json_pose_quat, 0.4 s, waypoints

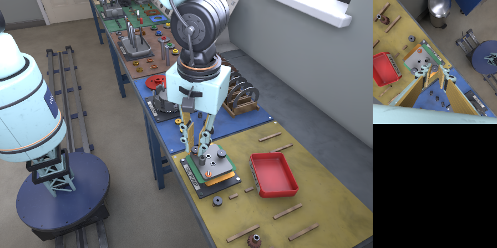R 541 -557 88, 0 0 -100, -66 75 0, 23. Camera 344 -944 584, 29 66 -69, 92 -40 0
{"arm": {"position": [0.541, -0.557, 0.088], "rotation": [0.003, -0.351, 0.936, 0.001], "gripper": 0.023}}

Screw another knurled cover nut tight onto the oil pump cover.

{"arm": {"position": [0.540, -0.556, 0.088], "rotation": [0.002, -0.646, 0.764, 0.001], "gripper": 0.038}}
